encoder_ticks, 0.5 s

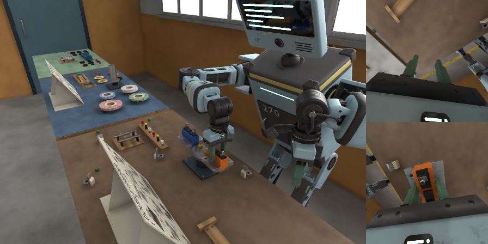R joints 119 14 -92 98 -87 88 -5, 452 -1 114, 0 0 -100, 100 -2 0, 40. L joints 133 63 -90 114 104 -102 1, 433 318 228, 1 0 -100, -77 -63 -1, 44. Torso joints 425. Base. Camera 977 637 701, -45 -76 -47, -85 52 -3
3398,2204,998,3158,1063,3054,1989,40,3566,2769,1026,3345,3232,892,2063,44,425,0,0,2048

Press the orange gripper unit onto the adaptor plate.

3404,2202,1001,3161,1066,3059,1994,30,3568,2770,1027,3346,3233,892,2063,44,425,0,0,2048
